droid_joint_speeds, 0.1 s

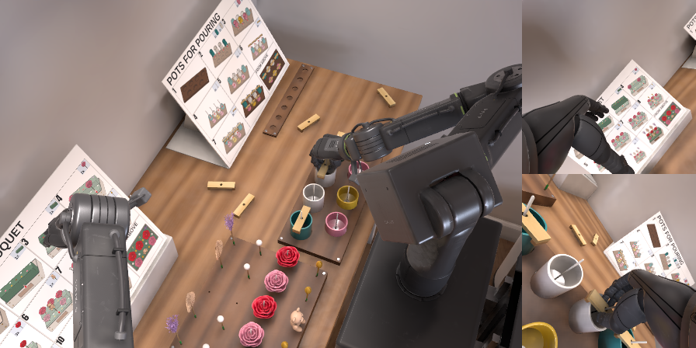R joints 91 111 -128 136 16 -42 54, 327 -421 875, 7 -22 -97, 100 2 7, 13, tips 13 25 104, 19 51 105, 5 51 104, -8 35 48, -18 35 44. L joints 139 35 -120 100 100 -61 51, 541 118 1212, 0 0 -100, -99 17 0, 81, tips 13 10 103, 18 -89 104, 3 -90 105, -11 -90 102, -24 -88 86. Torso joints 736. Base. Camera 85 394 1993, 27 -53 -81, -91 -41 -4

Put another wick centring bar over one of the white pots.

[0.03, -0.06, -0.05, -0.02, -0.05, -0.02, 0.06, 1.00, 0.000, -0.021, 0.000, 0.008, 0.010, 0.000, 0.000, 0.000, 0.000, 0.000, 0.000, 0.000, 0.000, 0.000, 0.000, 0.00, 0.00, 0.00, 0.00, 0.00, 0.00, 0.00, 0.00, 0.000, 0.000, 0.000, 0.000, 0.000, 0.000, 0.000, 0.000, 0.000, 0.000, 0.000, 0.000, 0.000, 0.000, 0.000, 0.000, 0.000, 0.000, 0.00]
